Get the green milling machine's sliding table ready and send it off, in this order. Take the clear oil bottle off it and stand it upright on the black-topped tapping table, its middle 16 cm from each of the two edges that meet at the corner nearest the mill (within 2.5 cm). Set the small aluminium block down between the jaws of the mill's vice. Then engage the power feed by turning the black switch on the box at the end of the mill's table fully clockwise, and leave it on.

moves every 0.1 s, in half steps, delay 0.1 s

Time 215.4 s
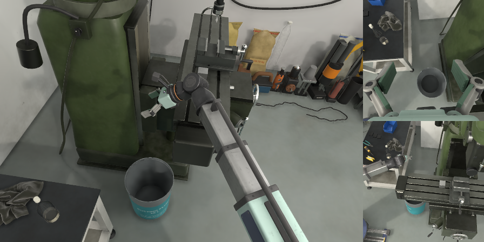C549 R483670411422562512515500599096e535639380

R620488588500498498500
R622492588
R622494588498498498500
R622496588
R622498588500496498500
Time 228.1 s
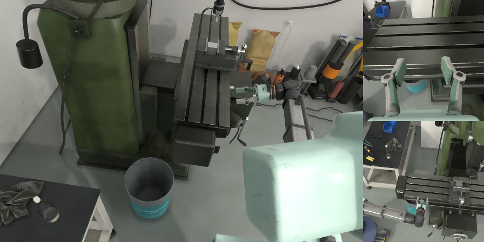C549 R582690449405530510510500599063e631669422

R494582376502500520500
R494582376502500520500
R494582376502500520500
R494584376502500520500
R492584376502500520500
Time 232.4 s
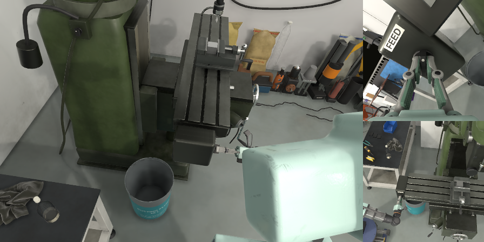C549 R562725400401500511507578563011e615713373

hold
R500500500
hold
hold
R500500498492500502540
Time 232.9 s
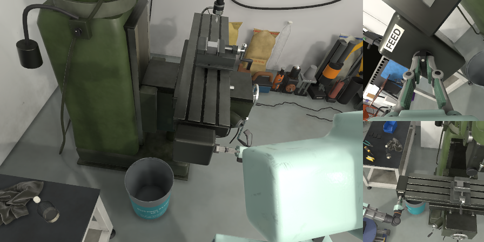C549 R562725401401500511507578562011e615713373

R500500496492500502540
R500500496494500502540
R500500498496500500540
R500500500498500500540
R500500500500500500530
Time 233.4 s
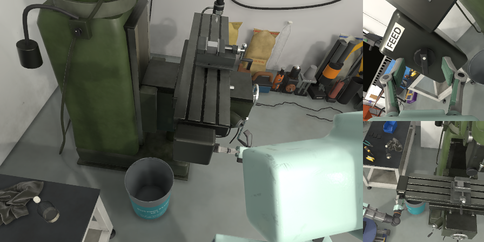C549 R562725401401500511507580560076e615713373

hold
hold
R504500500
R514500502
R532500503
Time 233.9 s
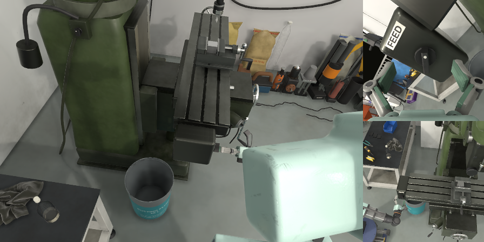C549 R562725401401500511506580560096e615713373

R556500501
R578500497
R592500494
R592500492
R578500491
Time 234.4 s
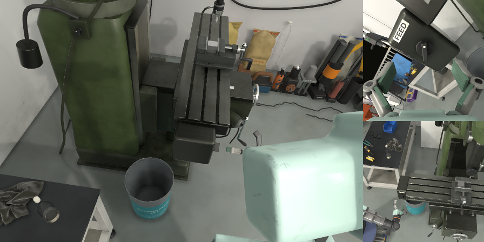C549 R577725400401500511507580560096e627713373

R558500493
hold
R516500498
hold
hold
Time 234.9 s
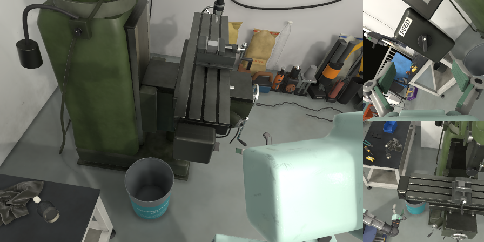C549 R585725399401500511507580560096e633713372

hold
hold
hold
hold
hold
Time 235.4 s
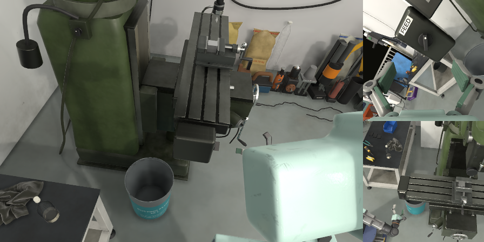C549 R585725399401500511507580560096e634713372

hold
hold
hold
hold
hold
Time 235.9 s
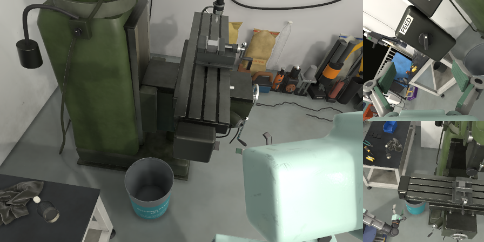C549 R585725399401500511507580560096e634713372

hold
hold
hold
hold
hold
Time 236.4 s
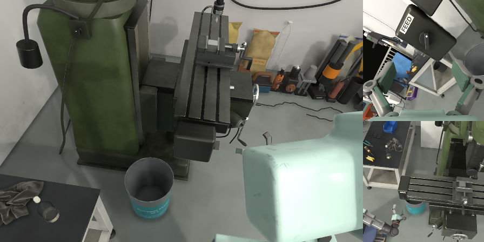C549 R585725399401500511507580560096e634713372

hold
hold
hold
hold
hold
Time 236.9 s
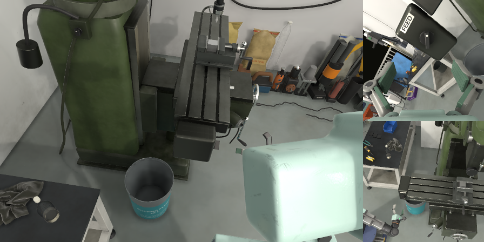C549 R585725399401500511507580560096e634713372

done
